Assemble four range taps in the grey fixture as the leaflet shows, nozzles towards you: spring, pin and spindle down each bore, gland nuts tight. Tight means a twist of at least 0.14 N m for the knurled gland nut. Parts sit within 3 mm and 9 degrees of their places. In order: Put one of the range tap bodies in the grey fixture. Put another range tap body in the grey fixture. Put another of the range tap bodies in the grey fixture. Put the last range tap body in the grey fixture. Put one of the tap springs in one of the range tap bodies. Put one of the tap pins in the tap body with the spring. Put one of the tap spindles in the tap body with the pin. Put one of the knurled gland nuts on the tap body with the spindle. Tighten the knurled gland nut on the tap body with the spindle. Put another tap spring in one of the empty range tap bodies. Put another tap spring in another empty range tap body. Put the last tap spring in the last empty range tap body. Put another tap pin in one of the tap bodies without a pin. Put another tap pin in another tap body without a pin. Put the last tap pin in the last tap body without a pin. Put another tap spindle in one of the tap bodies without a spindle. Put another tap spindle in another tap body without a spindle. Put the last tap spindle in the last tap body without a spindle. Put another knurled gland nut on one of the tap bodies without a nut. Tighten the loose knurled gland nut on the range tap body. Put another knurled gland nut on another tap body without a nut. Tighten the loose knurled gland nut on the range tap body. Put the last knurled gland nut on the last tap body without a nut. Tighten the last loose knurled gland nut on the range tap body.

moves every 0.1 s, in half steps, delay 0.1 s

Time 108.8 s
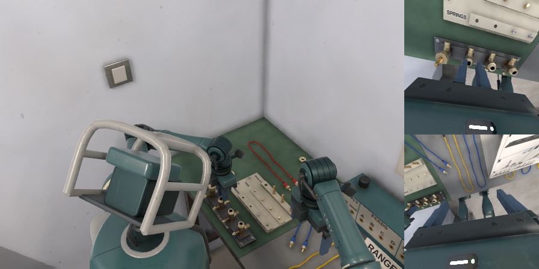C540 R552711397500600501540501408110e562680327 L500755470500600500548500412020e431711501

L585514473e598544486
L590522470e596528484
L583526471e585510485
L574530475e569510483
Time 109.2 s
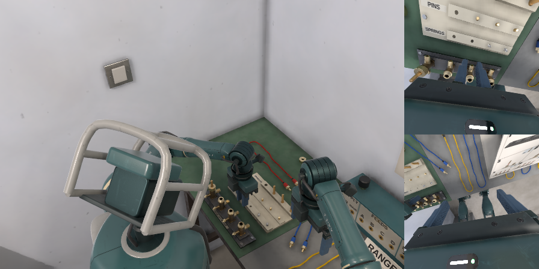C540 R552711397500600501540501408110e562680327 L517758465500600500548500412020e450719499

L558530483
L536530489
L517522494
hold
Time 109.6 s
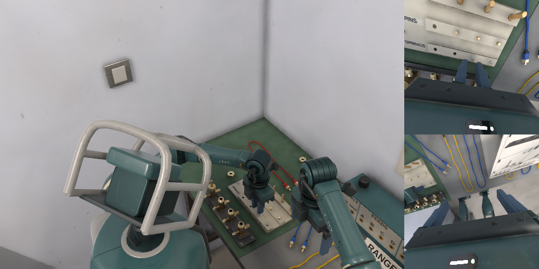C540 R552711397500600501540501408110e562680327 L528764462500600500548500412020e462722495

L502502499
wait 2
L500510500
L500518500
L498522501
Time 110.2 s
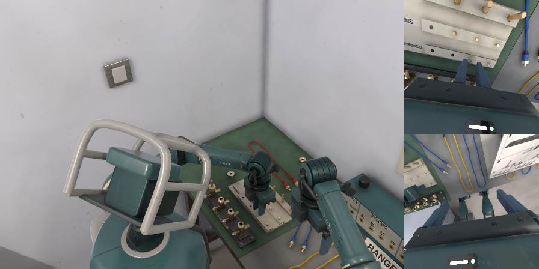C540 R552711397500600501540501408110e562680327 L528766461500600500548500412020e462723495

L501520502
L501516502
L500510500
hold
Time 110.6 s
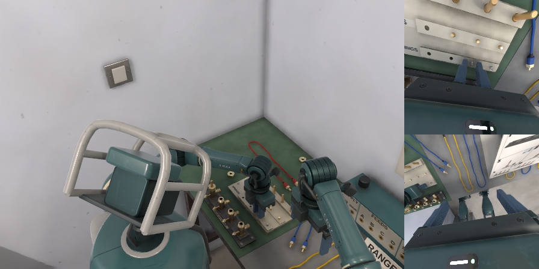C540 R552711397500600501540501408110e562680327 L528770462500600500548500412020e462724494

hold
L500500500502502499480
hold
L500500500500500500500
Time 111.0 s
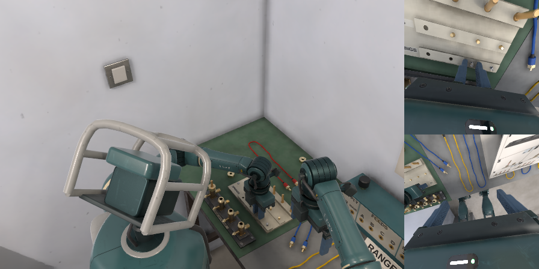C540 R552711397500600501540501408110e562680327 L528770461500600501548500412019e461724494

hold
hold
hold
L500498500
L500486500
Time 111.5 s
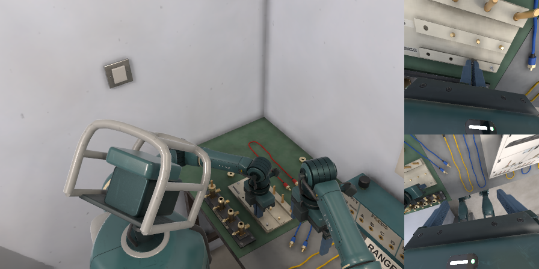C540 R552711397500600501540501408110e562680327 L528770461500600501548500412005e461724494

L497470499
L482454497
L464446495
L441444492
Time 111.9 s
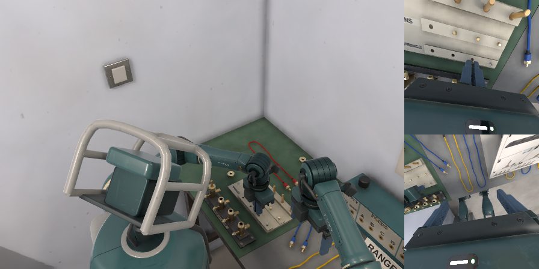C540 R552711397500600501540501408110e562680327 L527765461501600501548500412005e461722495

L425448490e449466525
L420458489e443456526
L427470489
L447490491
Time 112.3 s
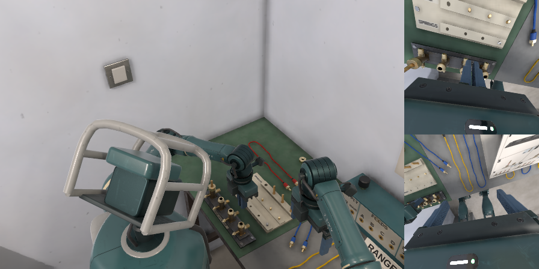C540 R552711397500600501540501408110e562680327 L513754459501600501548500412005e452715500

L466506495
L485508498
hold
hold
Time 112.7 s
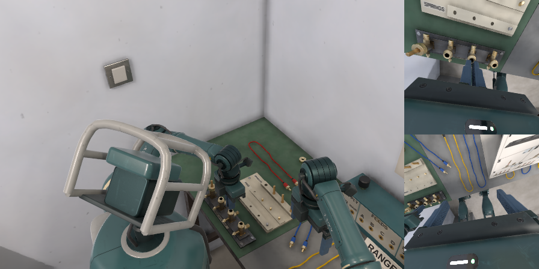C540 R552711397500600501540501408110e562680327 L504753458501600501548500412005e445712501

L500502500
L500506500
L499510498
L500510500
L500510500
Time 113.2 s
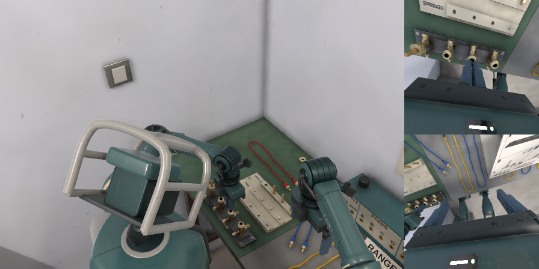C540 R552711397500600501540501408110e562680327 L504754458500600500548500412005e445712501

L500510500
L500510500
L500510500
L500508500
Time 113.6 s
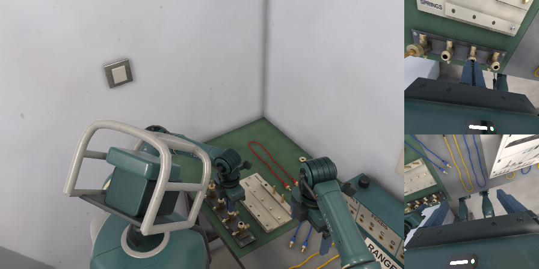C540 R552711397500600501540501408110e562680327 L504756458500600501548500412005e445713501

L500506500
L500502500
hold
hold
